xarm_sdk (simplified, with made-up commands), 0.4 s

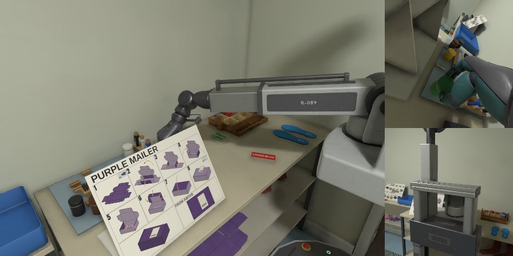R 634 383 115, -1 0 -100, 14 99 -1, 40, tips 15 18 122, 24 73 123, 6 72 123, -9 29 71, -16 30 61. Base. Camera -63 892 675, 66 -60 -46, -68 -73 -2
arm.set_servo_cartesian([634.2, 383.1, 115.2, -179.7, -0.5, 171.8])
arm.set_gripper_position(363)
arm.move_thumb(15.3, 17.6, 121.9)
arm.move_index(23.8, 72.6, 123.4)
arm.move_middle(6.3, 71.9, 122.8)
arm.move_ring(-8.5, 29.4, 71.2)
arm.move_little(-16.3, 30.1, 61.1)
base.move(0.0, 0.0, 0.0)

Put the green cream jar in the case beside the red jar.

arm.set_servo_cartesian([644.1, 325.0, 162.2, -179.6, -0.5, 160.1])
arm.set_gripper_position(231)
arm.move_thumb(15.3, 33.1, 118.9)
arm.move_index(22.7, 63.9, 122.3)
arm.move_middle(6.1, 63.3, 120.5)
arm.move_ring(-8.4, 28.8, 64.9)
arm.move_little(-16.0, 30.3, 58.1)
base.move(0.0, -0.3, 0.0)
